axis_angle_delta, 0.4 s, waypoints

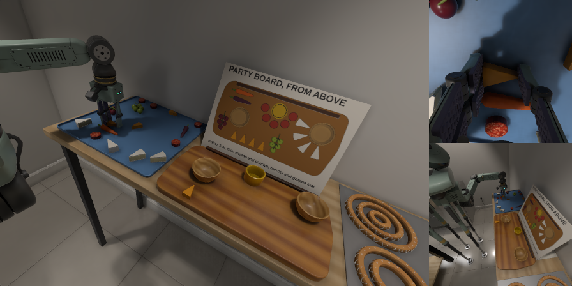R 658 50 23, 0 0 -100, -8 -100 0, 38. Base. Camera 83 -346 435, 81 1 -58, 13 -98 16

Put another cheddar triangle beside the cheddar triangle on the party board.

position: -0.5 -0.6 4.7; rotation: 0.00 -0.05 1.00 1.2; gripper: 3.2
base: 0.0 0.0 0.0
